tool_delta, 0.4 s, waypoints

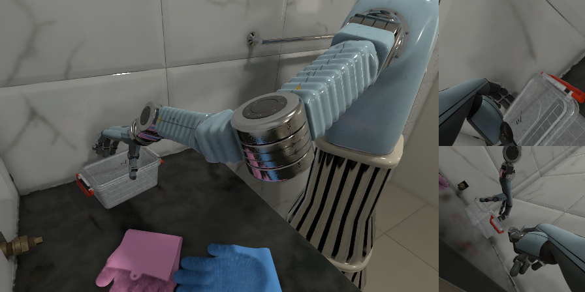R 15 476 762, -54 83 16, -84 -51 -16, 0, tips 52 129 79, 32 182 115, 5 97 127, -14 117 131, -33 129 113. L -261 419 603, -23 96 -18, 69 3 -72, 108, tips 16 -19 126, 27 -158 127, 7 -158 132, -12 -164 120, -28 -156 103. Camera 509, 1 51 86, 100 -3 0

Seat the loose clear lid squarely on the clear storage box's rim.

R499500500500500500500t482490507i500485512m501466443r504440438l512429445 L501500501500500500500t500497501i500504502m500505501r500500500
